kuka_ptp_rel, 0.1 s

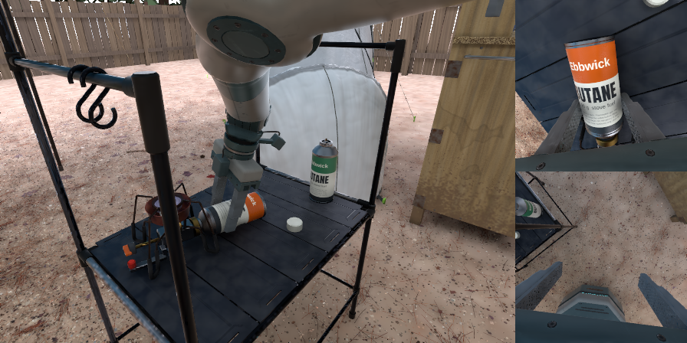R joints 107 3 -95 54 -74 97 -129, 718 14 447, 0 0 -100, 0 -100 0, 128. L joints 79 47 -116 54 86 -55 -45, 699 604 39, 10 26 -96, -86 -47 -21, 64. Torso joints 438. Camera 125 553 429, 90 -5 -44, -6 -100 -2

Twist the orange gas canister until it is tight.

R: PTP_REL {A1 0.01, A2 0.04, A3 0.00, A4 0.05, A5 0.00, A6 -0.01, A7 0.02}
L: PTP_REL {A1 -0.46, A2 -1.04, A3 0.66, A4 -2.68, A5 1.52, A6 -1.53, A7 -2.41}
L: GRIP(54.4)
